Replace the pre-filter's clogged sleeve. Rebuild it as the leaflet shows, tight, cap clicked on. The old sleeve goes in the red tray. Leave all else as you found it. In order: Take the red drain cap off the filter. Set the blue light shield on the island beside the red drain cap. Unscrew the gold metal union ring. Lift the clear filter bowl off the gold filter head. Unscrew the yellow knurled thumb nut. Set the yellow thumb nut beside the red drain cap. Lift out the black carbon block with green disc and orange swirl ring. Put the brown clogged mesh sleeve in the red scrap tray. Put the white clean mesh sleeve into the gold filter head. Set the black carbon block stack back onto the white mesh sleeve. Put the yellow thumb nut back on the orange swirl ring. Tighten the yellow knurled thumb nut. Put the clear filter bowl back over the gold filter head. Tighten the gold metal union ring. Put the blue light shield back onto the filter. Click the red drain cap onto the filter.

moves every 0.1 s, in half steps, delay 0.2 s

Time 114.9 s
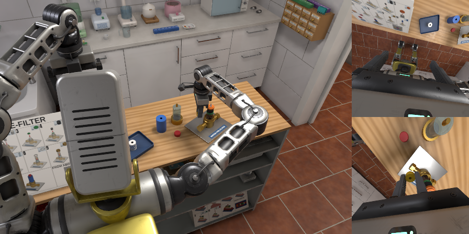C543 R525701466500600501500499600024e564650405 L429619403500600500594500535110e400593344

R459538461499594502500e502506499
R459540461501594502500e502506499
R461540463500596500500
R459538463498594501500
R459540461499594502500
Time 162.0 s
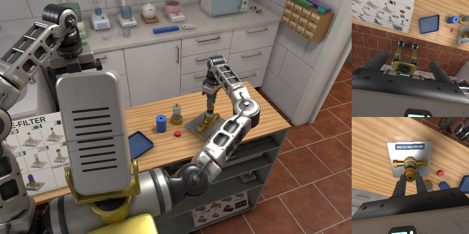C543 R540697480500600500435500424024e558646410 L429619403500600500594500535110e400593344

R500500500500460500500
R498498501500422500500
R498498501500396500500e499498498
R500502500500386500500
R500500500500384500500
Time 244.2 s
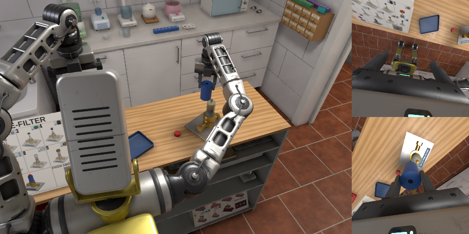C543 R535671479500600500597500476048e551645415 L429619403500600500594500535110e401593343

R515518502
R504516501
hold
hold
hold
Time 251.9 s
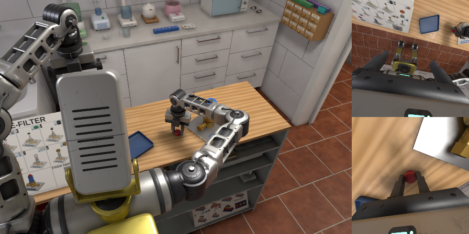C543 R502728465500600500597500476031e554664416 L429619403500600500594500535110e401593343

R516410506
R528410513
R549412520
R567414527e513470486
R583422532
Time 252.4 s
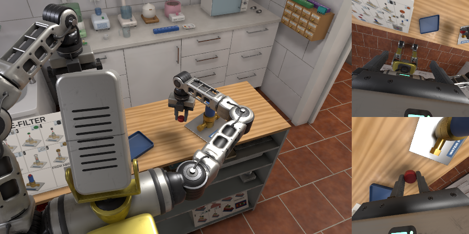C543 R507705467500600500597500476031e555658414 L429619403500600500594500535110e401593343

R590432536
R591444538
R584452535
R567468527
R548488518
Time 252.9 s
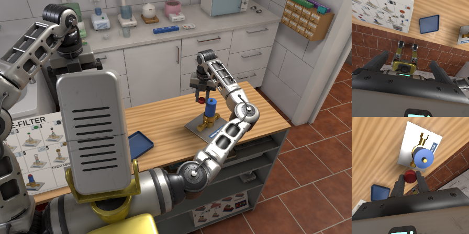C543 R531686476499600499597501476031e557652412 L429619403500600500594500535110e401593343

R530506513
R515518508
R505516503
hold
R500500500
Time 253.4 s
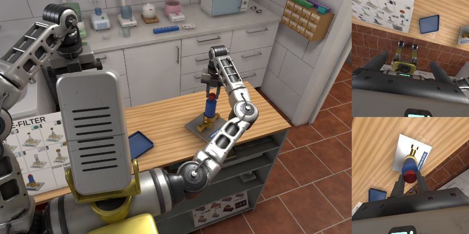C543 R540686479500600499597500476031e556651412 L429619403500600500594500535110e401593343

hold
hold
R498504501502500499500
R496508501
R497508503
R499506502
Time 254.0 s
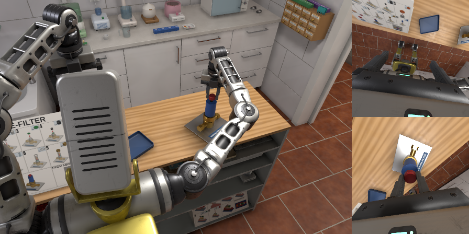C543 R540686479500600500597500476031e557651412 L429619403500600500594500535110e401593343

R498504501
R497504497
R501504496
R503506497
R504506501
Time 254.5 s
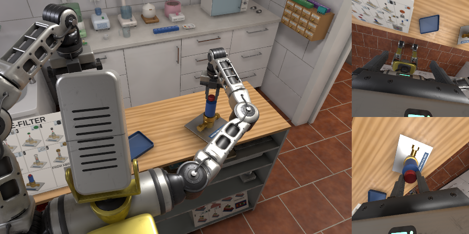C543 R540687479500600501597500476031e557652412 L429619403500600500594500535110e401593343

R505506503
R503508503
R499506502
R498502501
R498502501
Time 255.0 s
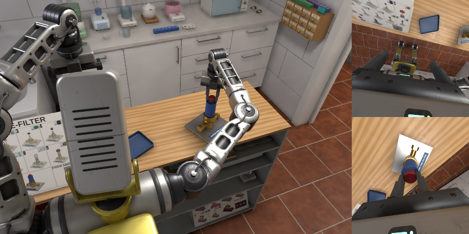C543 R540688480500600500597500476031e557652412 L429619403500600500594500535110e401593343

hold
hold
R500506500
R500512500
R500514500
R500514500e505498495
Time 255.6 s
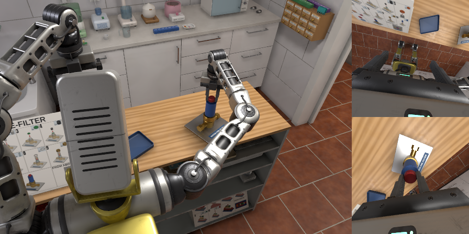C543 R540690479500600500597500476031e557653412 L429619403500600500594500535110e401593343

R500520500
R500528500
R498532501
R498536501
hold
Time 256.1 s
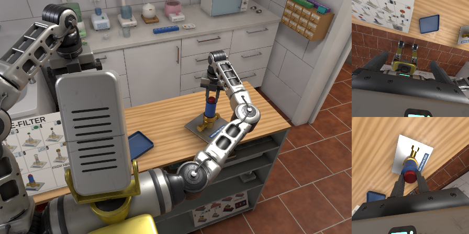C543 R540690479500600502597500476031e558652411 L429619403500600500594500535110e401593343

hold
R498526501
R498516501
R498506501
R498498501
R498496501
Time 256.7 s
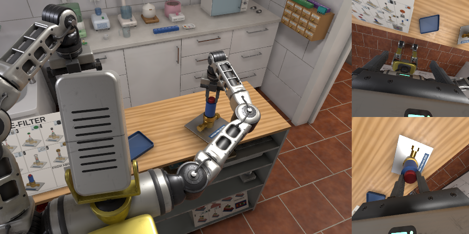C543 R540691479500600502597500476031e558653411 L429619403500600500594500535110e401593343

hold
hold
hold
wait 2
R498498501500500500540
R498500501500500500540
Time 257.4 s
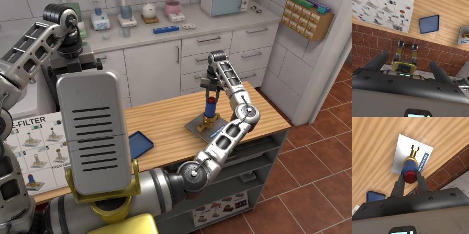C543 R540691479500600501597500476031e558653411 L430619403500600500594500535110e401593343

R500500500498500501529
hold
hold
hold
R500498500500500500530
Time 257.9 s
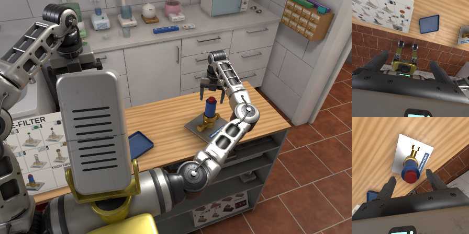C543 R540690480500600500597500476080e558652412 L429619403500600500594500535110e401593343

R500488500
R500474500
R499454496
R497440488
R492440469
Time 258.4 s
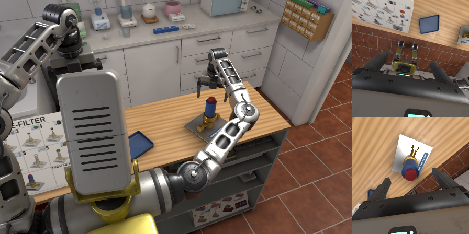C543 R540686479500600500597500476110e557652412 L429619403500600500594500535110e401593343

R488450447
R485466427
R482480418e546498455
R482488418e543494453
R483494422e536496457
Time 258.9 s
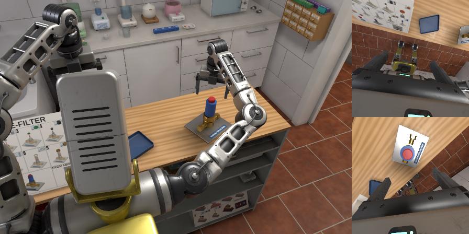C543 R537673466500600501597500476110e561649407 L429619403500600500594500535110e401593343

R486498442e525498469
R493500465e514500482
R496500485
R498500494
hold
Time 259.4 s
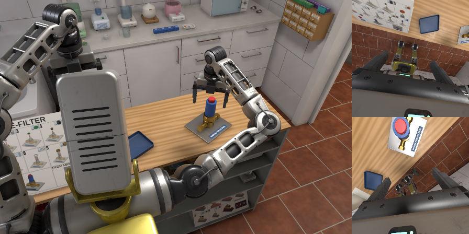C543 R533671451500600501597500476110e570648397 L429619403500600500594500535110e401593343

hold
hold
hold
hold
hold
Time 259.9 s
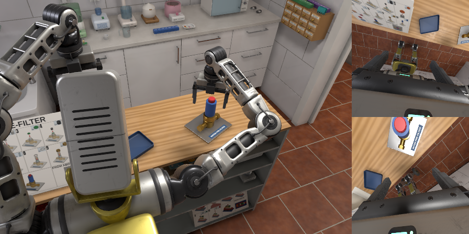C543 R533671450500600500597500476110e570648397 L429619403500600500594500535110e401593343

hold
hold
hold
hold
hold
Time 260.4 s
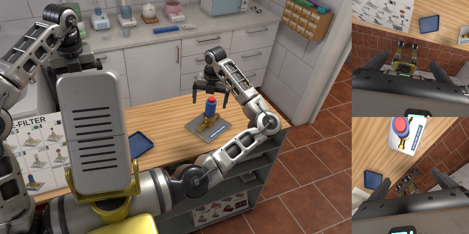C543 R533671450500600500597500476110e570648397 L429619403500600500594500535110e401593343

done
